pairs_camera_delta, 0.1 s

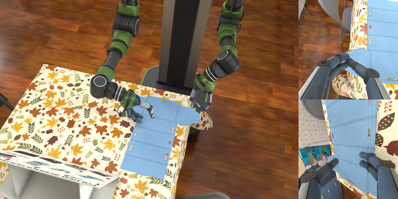R -15 73 1265, 58 62 53, -77 21 60, 50, tips 0 -32 146, 12 35 148, -12 35 147. L 212 38 1282, -15 90 40, -97 -22 13, 0, tips 0 2 145, 12 -6 146, -12 -6 146. Base. Camera 1113, 3 -60 -80

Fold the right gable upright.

R: position x=-30 y=-43 z=+7 rotation rx=-1.2 ry=-2.4 rz=+1.7 grip=-4 thumb thumb_x=+0 thumb_y=+0 thumb_z=-1 index index_x=+0 index_y=-4 index_z=-1 middle middle_x=+0 middle_y=-4 middle_z=+0 | L: position x=+0 y=-1 z=+0 thumb thumb_x=+0 thumb_y=-1 thumb_z=+0 index index_x=+0 index_y=+0 index_z=-1 middle middle_x=+0 middle_y=+0 middle_z=-1
